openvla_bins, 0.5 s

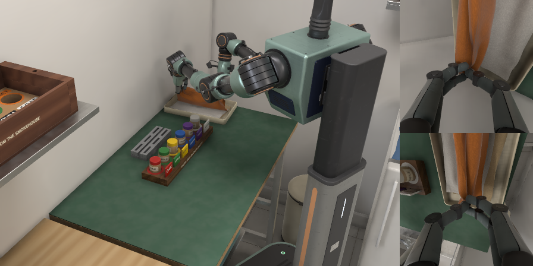R 98 -181 2148, -8 95 30, 33 -26 91, 0, tips 0 -3 142, 12 7 146, -12 4 144. L -82 -208 2202, 5 39 92, -33 88 -35, 0, tips 0 6 142, 12 -4 145, -12 -6 144. Base. Camera 1106, 2 -84 -54

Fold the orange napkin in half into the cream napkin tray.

133 119 138 142 129 124 0 128 128 128 128 128 128 128 128 128 133 119 138 138 129 126 0 128 128 128 128 128 128 128 128 128 128 128 128
